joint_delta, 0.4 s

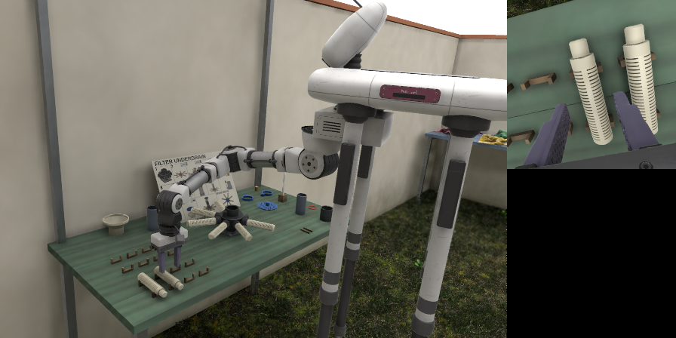R joints 15 81 -102 105 77 -81 110, 610 300 71, 0 0 -100, 30 95 0, 47. Torso joints 666. Base. Camera -104 1204 744, 42 -87 -28, -89 -45 6

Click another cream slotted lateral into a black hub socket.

R500486489492486510497500 B500500500
